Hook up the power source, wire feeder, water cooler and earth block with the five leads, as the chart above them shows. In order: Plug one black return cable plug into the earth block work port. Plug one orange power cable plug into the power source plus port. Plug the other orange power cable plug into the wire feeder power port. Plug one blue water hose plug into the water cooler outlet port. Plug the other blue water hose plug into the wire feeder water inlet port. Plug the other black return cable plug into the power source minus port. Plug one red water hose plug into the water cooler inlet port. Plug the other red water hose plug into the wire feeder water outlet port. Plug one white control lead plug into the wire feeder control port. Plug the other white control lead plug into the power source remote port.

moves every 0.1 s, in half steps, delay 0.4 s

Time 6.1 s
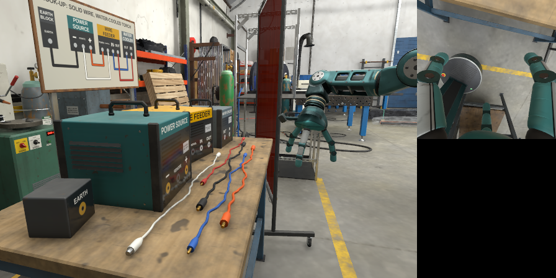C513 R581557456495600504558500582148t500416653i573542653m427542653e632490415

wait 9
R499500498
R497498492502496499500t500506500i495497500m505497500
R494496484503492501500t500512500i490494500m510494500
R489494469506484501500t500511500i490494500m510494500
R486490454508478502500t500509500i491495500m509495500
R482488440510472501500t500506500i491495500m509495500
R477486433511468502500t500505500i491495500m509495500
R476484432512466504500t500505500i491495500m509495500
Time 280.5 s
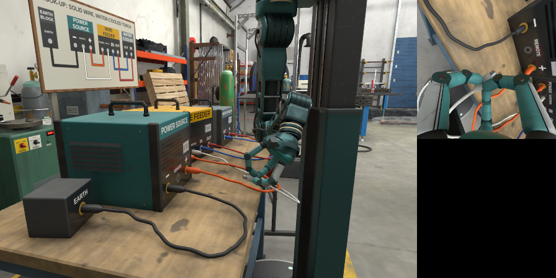C513 R528563424435575509475468591007t500483638i501501629m485509638e556542493

R408494534504518515500
R417504531504516513500
R432520523503512510500
R449532516502506506500
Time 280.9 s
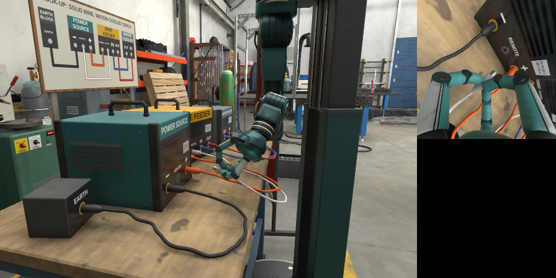C513 R507560434431569522495465594007t500483638i501501629m485509638e560542497

R467538509501502504500
R481540505
R490532503
R494518500t500508495i503502503m510495492
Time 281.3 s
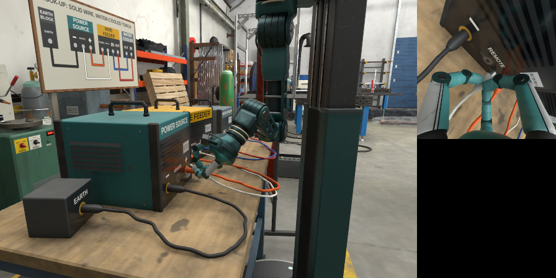C513 R490562441429563531508463593007t500483638i501501629m485509638e563542494

R496508499
hold
R500502500
hold
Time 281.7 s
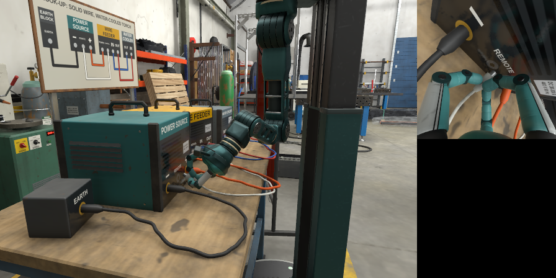C513 R486570442428562532509463592007t500483638i501501629m485509638e565542494

hold
Rt500507495i500500501
hold
R496502501499494496500
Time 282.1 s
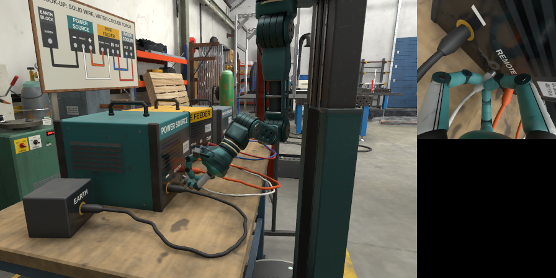C513 R486571442428562532509463592009t500483638i503502630m485509638e565542494

R490502503496488495500
R488504503496486495500
R490504503498486494500
R494502502
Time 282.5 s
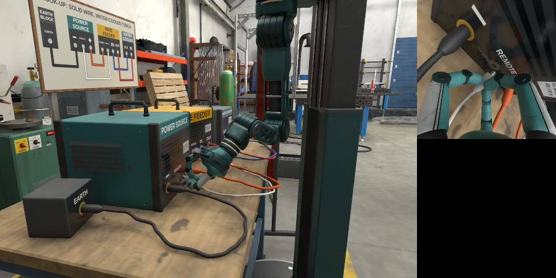C513 R486571442428562531508463593009t500483638i503502630m485509638e565542494

Rm510495492
Rm510496492
Ri499500500m510496492
Rm510496493
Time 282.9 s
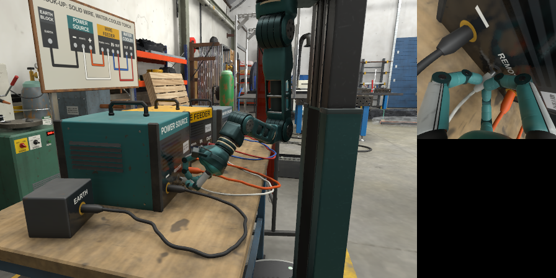C513 R484572443428566523497465593009t500483638i503502630m485509638e567542494

Rt500507496m510496493
R498500499m511496493
R494500500m511496493
R492500502m511496493
R490500503m511496493
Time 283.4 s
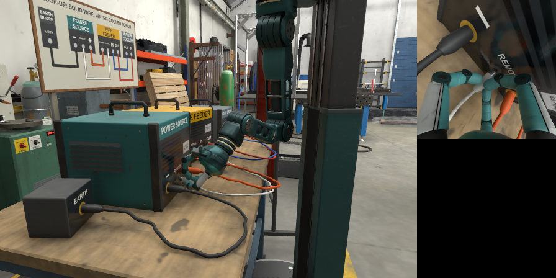C513 R484572443428566523497465593009t500483638i503502629m485509638e567542494

R490498503m511496493
R492494502502500506500m511496492
R494492502506500515500t500508495i499500500m512495492
R496488501511500524500t500509494i498499500m513495491
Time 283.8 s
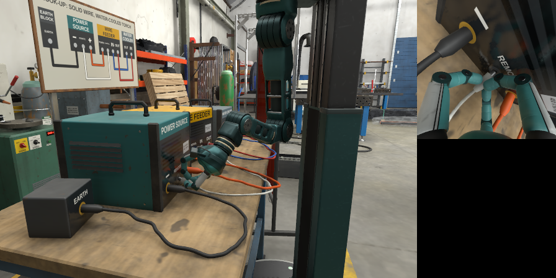C513 R483572443428566523497465593009t500483638i503502629m485509638e567542494

R498484501512502530500t500510493i498499499m514494490
R498484501511502526500m514494490
R496488499508500521500m514494490
Rm514495490
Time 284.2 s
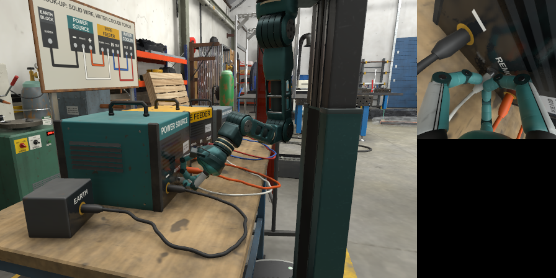C513 R482571443425562524499462593008t500483638i502501629m485508637e567542494

R494494502502500506500m514495490
R492496502m514495490
R490498503m514495490
R492498502m514495490
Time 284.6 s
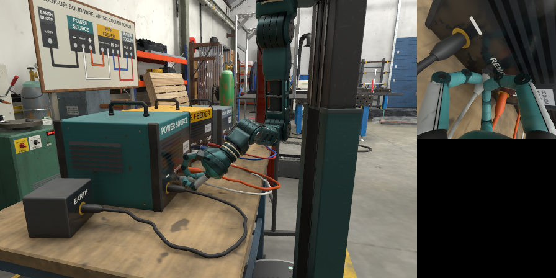C513 R482568443416546529506456589009t500482638i503501629m485509638e567541497

Rm514495491
Rm514495491
Rm514495491
R494498502t500508495m511496493
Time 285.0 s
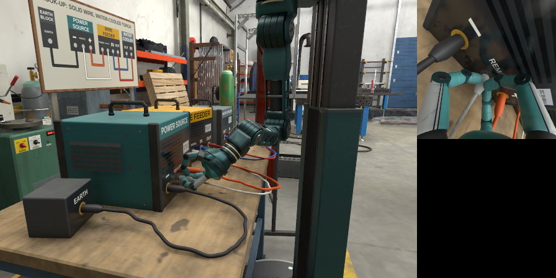C513 R481568443415544529507455589009t500482638i503502629m485509637e567541497

R496498501t500503498i499500499m504499498
R500498500t500499500i501500500m499500500
Rt500498500i501501500m499501500
R500500500t500497500i502501501m498501500
R504508499502496506500t500497500i503502501m497502500
R510516497503490512500t500495500i508504502m495503500
R512518499504490513500t500498499i511506504m497502499
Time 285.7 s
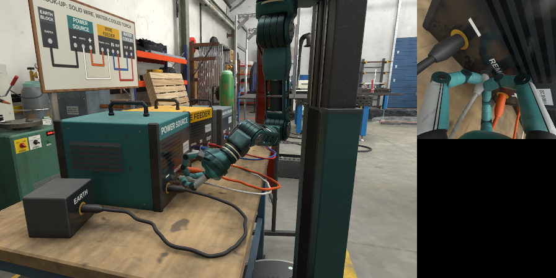C513 R481568443415544529507455589009t500482638i502501629m485509638e567541497

R512516499503490512500t500500498i512507505m500500499
R508512498i512507506
R502504499501498502500t500502499i507504504
Ri502501502
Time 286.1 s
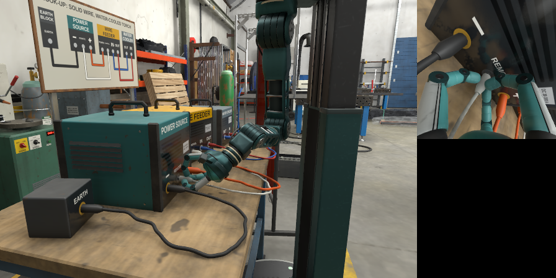C513 R482569443412540527507454589017t500478638i506504630m482510638e567541500

Rt500504500i498499500m503499500
R500500500t500505500i496497500m504497500
Rt500505500i496497500
Rt500504500i496497500m505497500
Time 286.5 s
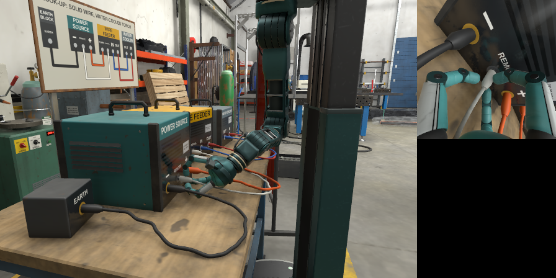C513 R483572442409535524505453588028t500478636i520511636m481511637e568540502

Rt500503500i495497500m505497500
Rt500499500i500500499
Rt500503497i494497496m505497496
Rt500511492i484491487m514492487
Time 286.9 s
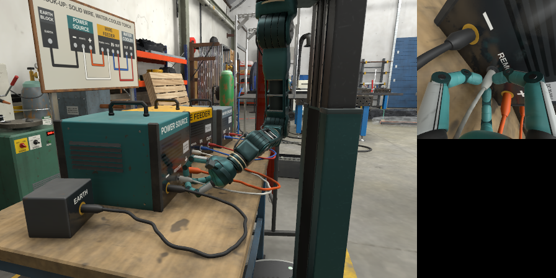C513 R483572442409535523505453588019t500483636i517510637m485509637e568540502

Rt500515488i479488482m519489481
Rt500515489i478487481m519489482
Rt500516488i476486479m521488480
Rt500518486i474485476m524486476
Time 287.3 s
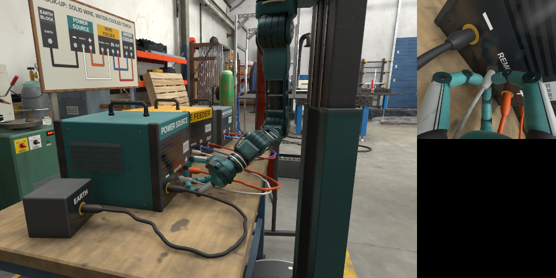C513 R484571442409534523505453588016t500484636i516509637m488507637e568540503

Rt500518485i474485475m525486474
hold
R497500503500498492500
R495496504498496486500
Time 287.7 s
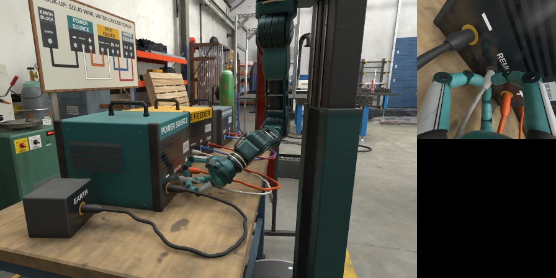C513 R483571442409534523505453588014t500486635i515509636m488507636e568540502

R488496503497498490500
R482498503
R478500504
R474500505
R474500505
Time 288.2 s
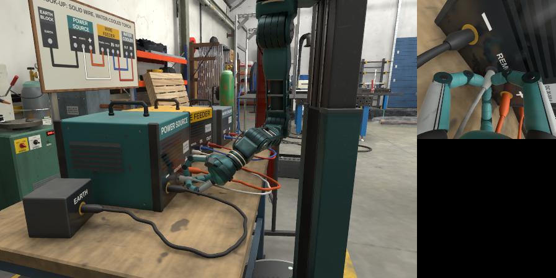C513 R483571442410539522502454589014t500486635i515509636m488507636e569540502

R476498505
R476498505500500500500
R478498504
R488500501
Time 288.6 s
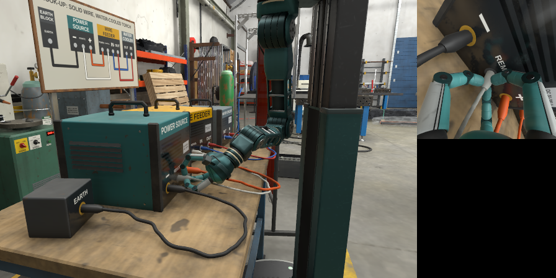C513 R482571443411540521501454589014t500486635i515509635m488507636e570540501

R496502499
R498504501
hold
hold
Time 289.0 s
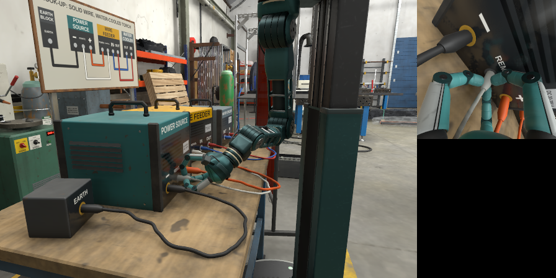C513 R482571443411541521500454589014t500486635i515509635m488507635e570540501

R498502501
R502500499
R498500501
R496498501t500513490i480489485m519489483
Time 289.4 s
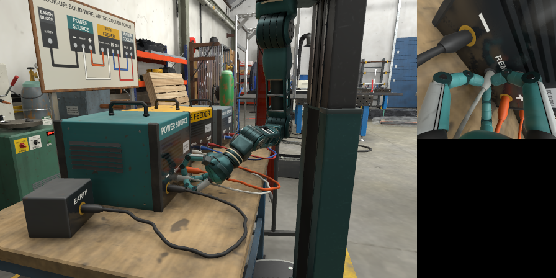C513 R482571443411540521501454589014t500486635i515509635m488507636e569540501

R494498502t500505497i492496496m507496495
Rt500499500i500500501m500500501
Ri501501500m499500500
R494500502t500498500i502501500m499501500
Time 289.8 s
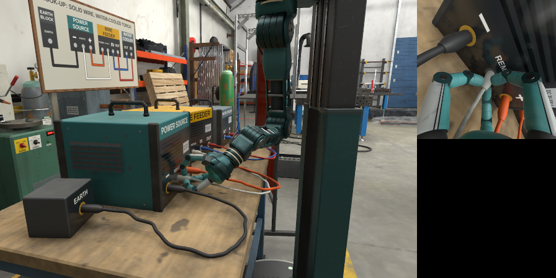C513 R482571443411540522501454589013t500486635i515509635m488507636e569540501

Rt500498500i503502500m498501500
Rt500494500i505503500m494504500
Rt500491501i506503501m491505500
Ri504502501
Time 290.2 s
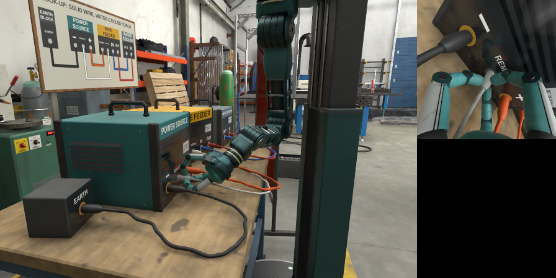C513 R482570443411540521501454589015t500484635i515509636m487507637e570540501

Rt500497501m496502500
hold
hold
R506492498t500499500i502501500m499501500
